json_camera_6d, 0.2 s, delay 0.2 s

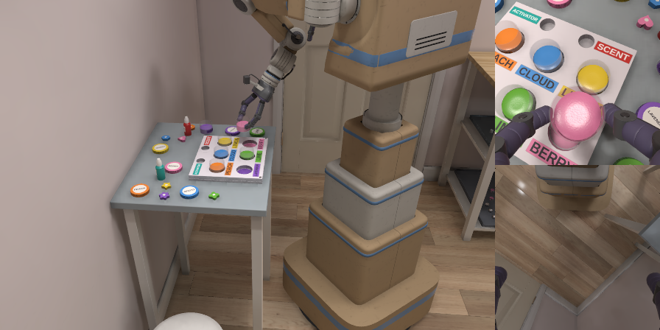R 276 -461 1553, 2 84 54, -85 30 -44, 126, tips 0 -74 146, 0 74 147. L -11 -146 1474, -53 81 25, -39 -50 77, 42, tips 0 30 146, 0 -29 147. Base. Camera 1559, -2 -84 -54
{"right": {"position": [0.276, -0.461, 1.553], "rotation": [0.529, 0.451, -0.718, -0.848, 0.302, -0.435], "gripper": 0.126, "thumb": [0.000, -0.074, 0.146], "index": [0.000, 0.074, 0.147]}, "left": {"position": [-0.011, -0.146, 1.474], "rotation": [-0.753, -0.309, -0.581, -0.393, -0.497, 0.774], "gripper": 0.042, "thumb": [0.000, 0.030, 0.146], "index": [0.000, -0.029, 0.147]}, "base": [0.000, 0.000, 0.000]}

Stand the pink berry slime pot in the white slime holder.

{"right": {"position": [0.276, -0.461, 1.552], "rotation": [0.530, 0.453, -0.717, -0.848, 0.302, -0.436], "gripper": 0.126, "thumb": [0.000, -0.074, 0.146], "index": [0.000, 0.074, 0.147]}, "left": {"position": [0.011, -0.106, 1.487], "rotation": [-0.743, -0.289, -0.604, -0.433, -0.481, 0.762], "gripper": 0.027, "thumb": [0.000, 0.019, 0.143], "index": [0.000, -0.011, 0.142]}, "base": [0.000, 0.000, 0.000]}
